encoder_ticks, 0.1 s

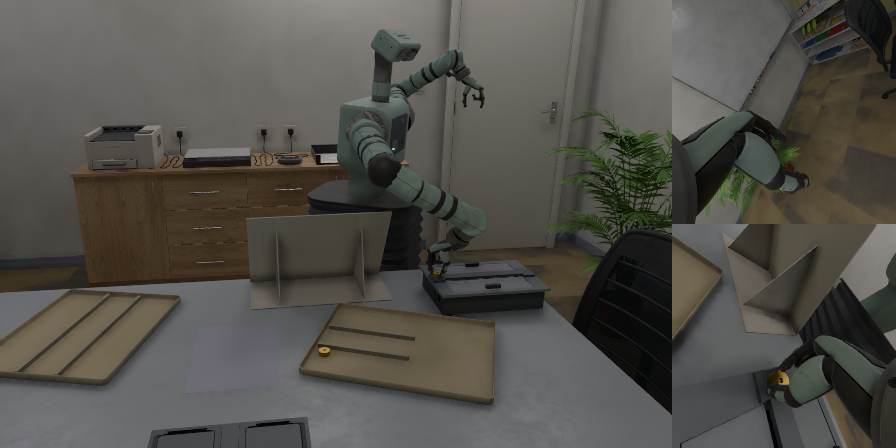R joints 50 73 -74 93 -103 103 13, 324 -364 92, 0 0 -100, -93 37 0, 9, tips 13 25 104, 14 55 105, 5 37 53. L joints -59 81 97 121 137 -100 46, 261 462 489, 0 0 -100, -100 0 0, 34, tips 12 -7 105, 12 -72 105, 5 -37 62. Torso joints 297. Base. Camera 632 -1883 742, -36 88 -31, 92 38 0
2613,2876,1210,3101,876,3214,2201,9,13,25,104,14,55,105,5,37,53,1373,2968,3152,3425,3605,906,2569,34,12,-7,105,12,-72,105,5,-37,62,297,0,0,2048

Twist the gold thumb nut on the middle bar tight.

2575,2889,1251,3097,923,3172,2277,0,17,56,89,19,25,90,5,37,53,1373,2969,3150,3423,3604,907,2568,34,12,-7,105,12,-72,105,5,-37,62,297,0,0,2048
